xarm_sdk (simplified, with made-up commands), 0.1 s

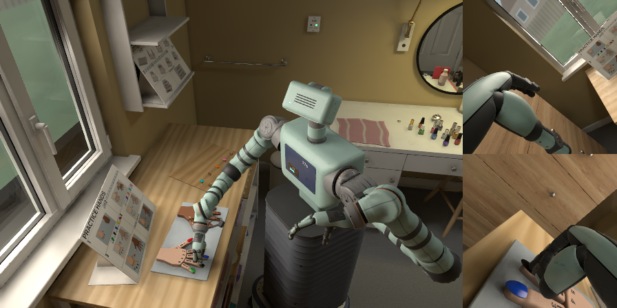R 522 -25 812, 14 28 -95, 66 69 30, 0, tips 18 37 68, 14 40 105, 5 37 63. L 354 364 1250, 38 -18 -91, -82 38 -42, 81, tips 13 10 103, 18 -89 104, 3 -90 105. Base. Camera 783 802 1930, -37 -73 -58, -88 47 -3
right.set_servo_cartesian([522.0, -25.0, 812.0, 162.5, -5.2, 138.1])
right.set_gripper_position(0)
right.move_thumb(17.9, 36.9, 67.6)
right.move_index(14.4, 40.2, 104.6)
right.move_middle(5.0, 36.7, 62.6)
left.set_servo_cartesian([354.0, 364.0, 1249.6, -155.1, 0.1, -115.0])
left.set_gripper_position(850)
left.move_thumb(12.8, 10.4, 103.3)
left.move_index(17.8, -89.1, 104.2)
left.move_middle(3.4, -89.5, 105.2)
base.move(0.0, 0.0, 0.0)

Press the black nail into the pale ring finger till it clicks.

right.set_servo_cartesian([521.9, -25.4, 809.4, 163.2, -5.2, 138.1])
right.move_thumb(18.3, 37.6, 68.4)
right.move_index(14.3, 39.9, 104.9)
right.move_middle(4.9, 36.2, 62.2)
left.set_servo_cartesian([355.1, 363.8, 1249.7, -155.2, 0.1, -115.0])
left.move_thumb(12.7, 10.3, 103.3)
left.move_index(17.8, -89.1, 104.3)
